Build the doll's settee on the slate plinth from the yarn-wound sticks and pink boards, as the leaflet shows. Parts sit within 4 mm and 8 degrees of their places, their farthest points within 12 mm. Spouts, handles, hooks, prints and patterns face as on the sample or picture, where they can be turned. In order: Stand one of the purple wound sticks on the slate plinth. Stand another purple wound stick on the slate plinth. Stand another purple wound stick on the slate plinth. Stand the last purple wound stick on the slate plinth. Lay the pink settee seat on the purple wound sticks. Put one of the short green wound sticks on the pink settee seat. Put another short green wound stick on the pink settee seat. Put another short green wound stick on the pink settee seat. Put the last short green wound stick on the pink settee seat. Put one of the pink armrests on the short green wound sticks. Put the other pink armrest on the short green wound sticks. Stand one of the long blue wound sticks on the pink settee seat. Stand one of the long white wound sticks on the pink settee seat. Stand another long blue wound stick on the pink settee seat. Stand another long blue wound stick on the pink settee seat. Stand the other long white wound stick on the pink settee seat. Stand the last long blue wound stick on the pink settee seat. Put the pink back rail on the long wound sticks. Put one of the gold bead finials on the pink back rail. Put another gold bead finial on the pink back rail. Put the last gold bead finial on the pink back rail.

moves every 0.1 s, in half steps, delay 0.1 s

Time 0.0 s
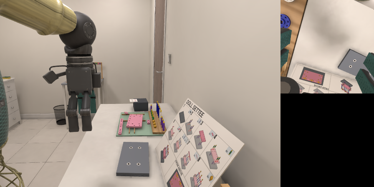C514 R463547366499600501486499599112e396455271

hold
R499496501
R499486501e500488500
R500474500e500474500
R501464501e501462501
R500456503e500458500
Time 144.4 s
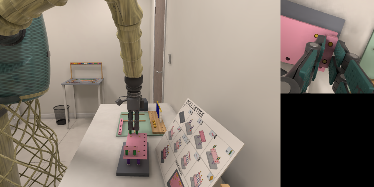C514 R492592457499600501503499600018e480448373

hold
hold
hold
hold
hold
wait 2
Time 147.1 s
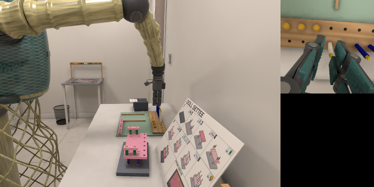C514 R528586536498600500521500598020e494461438

R525514553501504499500
R514520526
R506514508
hold
hold
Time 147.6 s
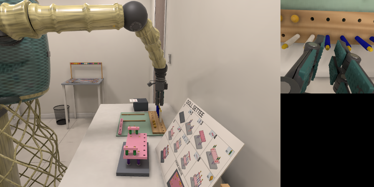C514 R532589546498600501523500597020e493469451

R500510500
R500524500
R499540501e500528508
R499546501e500534506
R497540500
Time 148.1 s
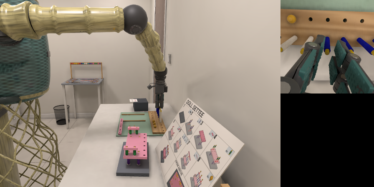C514 R532595546498600501523500597020e493472452

R500526500
R500518500
R499516499
hold
R500502500
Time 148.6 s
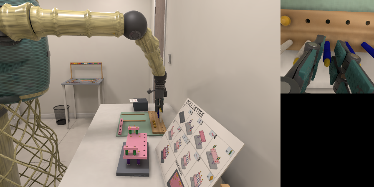C514 R532602546498600501523500597020e493477453

R500498500499500499487
hold
hold
hold
R500500500500500500497
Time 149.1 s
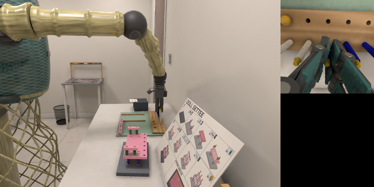C514 R532602546499600500523500597005e493477454

hold
hold
hold
R500482500
R500462500e502480489
R500434500
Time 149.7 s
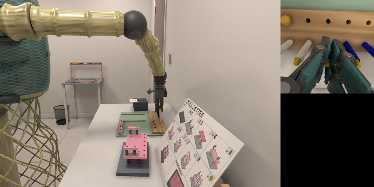C514 R532601546499600500523500597004e493476454

R499416499
R498402493e498434469
R493408481e499440459
R489424455501498501500
R487442431501496501500
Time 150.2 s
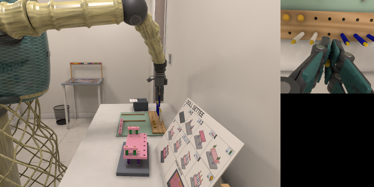C514 R532579544499600500523500597004e493461446

R481464410499496501500e497454414
R476478398499496501500e495464404
R476492392499494501500e492472401
R476500392e489478404
R475506391499496501500e487482407
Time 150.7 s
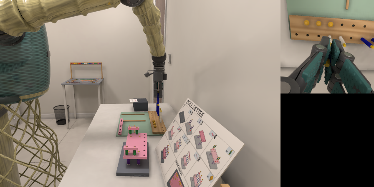C514 R527570520500600501519499598004e492449423

R476506392500496500500e484484407
R475506394499496501500e480486406
R475506394499494501500e477490409
R476506392499494501500e473492408
R475506394499496501500e470494408
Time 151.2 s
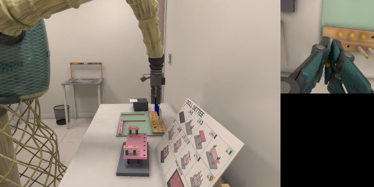C514 R521571491500600501515499599004e488445398

R475506394499496501500e467496411
R475506394499496501500e463498410
R476506395500496500500e457500407
R476506395500496500500e454504410
R475506394499494501500e450506409
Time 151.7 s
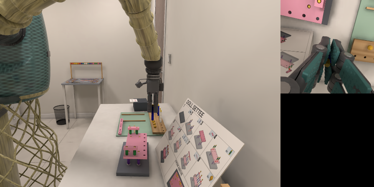C514 R515573462500600501511499599004e478444372

R476506395e446508411
R476506395499496501500e442510412
R475506396499494499500e436514413
R476506395e432518414
R475510396499496501500e429524417
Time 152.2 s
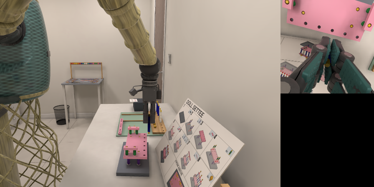C514 R509575433500600501506499600004e463446347

R480522409499496501500e440528432
R484536429499496501500
R491536459
R496532486
R500518500
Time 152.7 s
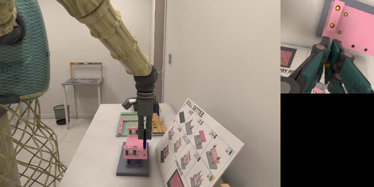C514 R505582411499600501503499600004e450453331

hold
hold
hold
hold
R500504503
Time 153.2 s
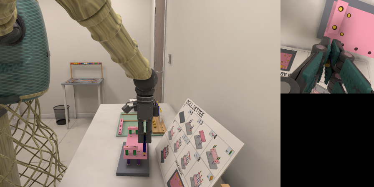C514 R505584411499600501503499600004e451454332

R499506501
R499506501
R499504501
R499502501
R499502501499506499500
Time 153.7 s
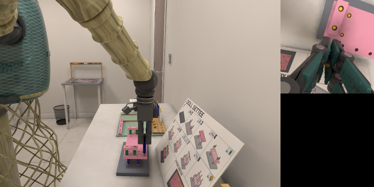C514 R505585411499600500503500600004e451454332

R499502501499542499500e500502500
R499500501500580500500
R500500500500600500500e497508494
R500500500500598500500
R499500501500534500500
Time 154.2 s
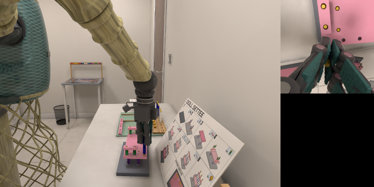C514 R505586411499600500550500587004e451455332

R499500501500452500500e500500500
R500500503500408500500
R500500500500398500500e500498500
R500500500500396500500
R499500501499394499500e500498500
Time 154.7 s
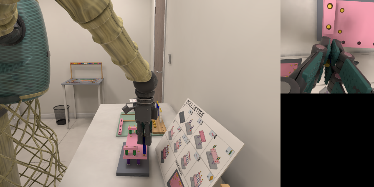C514 R505586411499600500518500598004e452455332

R499500501500392497500
R499500501499392499500e499496499
R499500501499446499500
R499502501500530497500
R497502500503586497500
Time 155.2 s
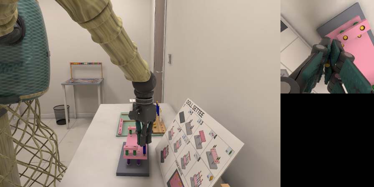C514 R505586411501600500438500579004e452454333

R497502500503602497500e494508492
R499502501501604499500
R499502501503602500500e495510493
R499502501504602498500
R497502500503602497500e492512490
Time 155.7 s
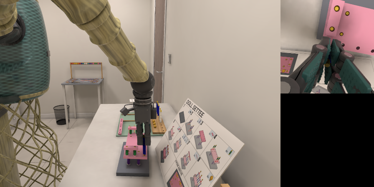C514 R504587411503600500521499598004e451455331

R497500500503578497500
R499502501500500497500
R499502501496428499500e501494501
R499502501494396500500
R499502501494392500500
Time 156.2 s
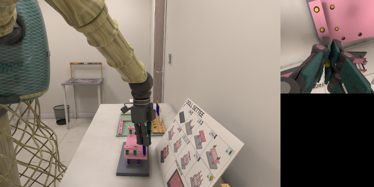C514 R504587411505600500546498589004e450456330

R499502501494394500500e506488508
R499500501494396500500
R499500501494398500500e505490507
R499502501494412500500
R500502500499482499500
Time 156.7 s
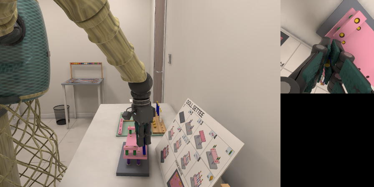C514 R504587411505600500452502587004e451453332

R500500500503558500500e495510493
R500500500506596500500
R500502500506602500500e494516489
R499502501506602500500
R499502501506604500500
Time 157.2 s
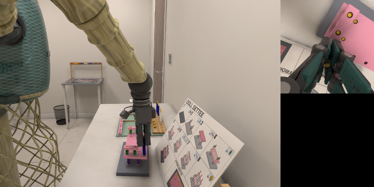C514 R504587411505600500491500600004e451455331

R499502501506604500500e495514493
R499500501506602500500
R500500500503550500500
R501500501499468499500e500498500
R500500503494414500500
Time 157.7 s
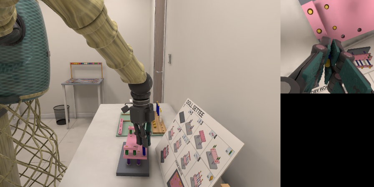C514 R504588411505600500566497575004e450457330

R499500501494398500500e506490508
R499500501496398502500e514472521
R500500500494400503500e534434549
R503498500494402503500
R503498503496404504500
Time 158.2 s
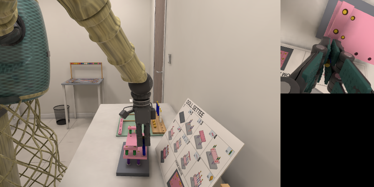C514 R504588411505600501485500599004e453449336

R500500500497414506500
R501500499499480504500
R503500500500558506500e504502504
R501500501500598503500
R500500500499602501500e501502501
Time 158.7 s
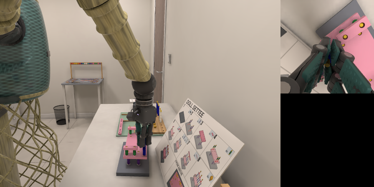C514 R505588411500600501454499589004e456445340

R500498500500570500500
R500498500500528500500
hold
hold
R499500501499500499514
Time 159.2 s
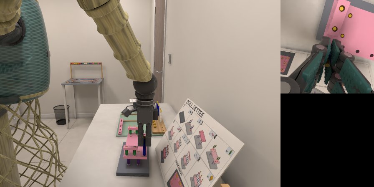C514 R505588411499600501503499600004e456445340

hold
R499498501
hold
hold
hold
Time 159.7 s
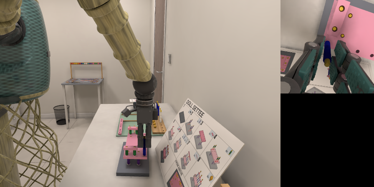C514 R505588411500600500503500600020e457445340

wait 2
R500484500
R499464501
R499442504e472480480
R502428507e469476480
R507430528e487472499
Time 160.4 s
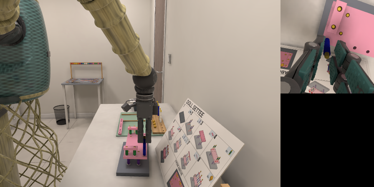C514 R505581411500600500503500600020e453442338

R513446552500502500500e516468530
R521470575499504501500e544470559
R526490594499506501500e563478579
R526504602501506501500e570490587
R526512602501506501500e568496589
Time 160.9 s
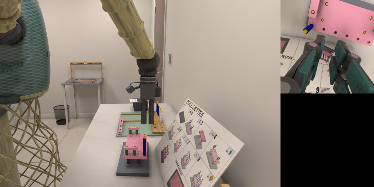C514 R509569427500600500506500600020e459435348

R526516599e564502590
R528518601501504499500e560506592
R528518601501506499500e554510589
R525516601501506499500e550512591
R526516599501504499500e546516590
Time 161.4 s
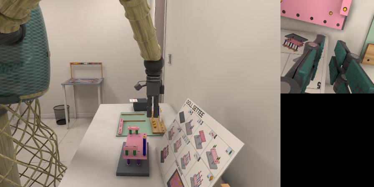C514 R515573454499600500510500599020e476435373

R526516599501504499500e541518589
R528516601501506499500e537522587
R528516601501506499500e534526587
R526516599501504499500e530526586
R526516599501504499500e527528586
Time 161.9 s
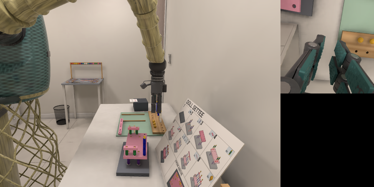C514 R522578481499600500515500599020e486440398

R526518599501506499500e523530585
R526516599501506499500e520532588
R526518599500504500500e516534587
R526516599501504499500e513536584
R523520591501504499500e510538579
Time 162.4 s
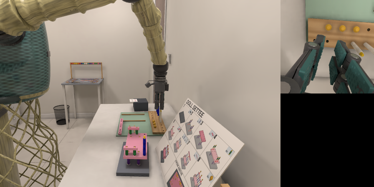C514 R529582508498600500520500598020e492449422

R521520578501504499500e506534570
R515524552e504530549
R508522526501502499500e503524527
R503514508e502514507
hold
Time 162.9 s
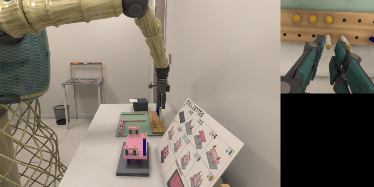C514 R533589526499600501523500597020e493458438

hold
hold
R499512499
R499526499
R500540500
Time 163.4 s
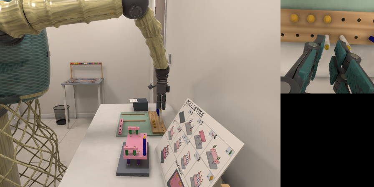C514 R533590526499600501523499597020e494459438

R500544500
R499540499e503528508
R500528500e502520504
R500518500e502516504
R500514500e502514504
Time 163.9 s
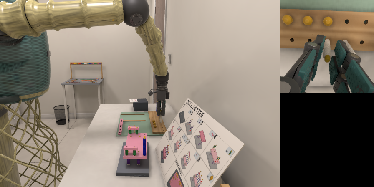C514 R533600526499600501523499597020e494465441

R500508500e500504503
Re500500500
hold
R499498501500500500486
hold
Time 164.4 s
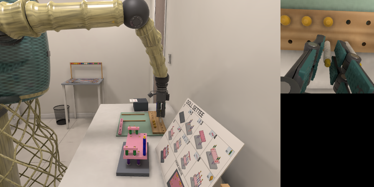C514 R533602526499600501523499597020e494467441

hold
hold
hold
R500500500500500500497
hold
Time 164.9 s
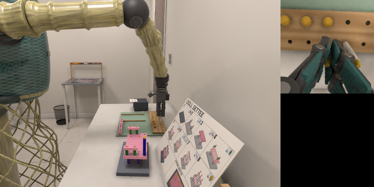C514 R533602526499600501523499597005e494467441

hold
hold
R500484500
R498468496e498480487
R495458485e497470476
R487458467500498500500e497462462
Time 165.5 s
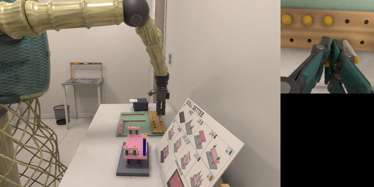C514 R533599526499600501523499597004e494465440

R484462440500496500500e496454445
R476476416499496501500e494456430
R473480405499496501500e492460420
R472482402500494500500e489464414
R471484404500494500500e486468414
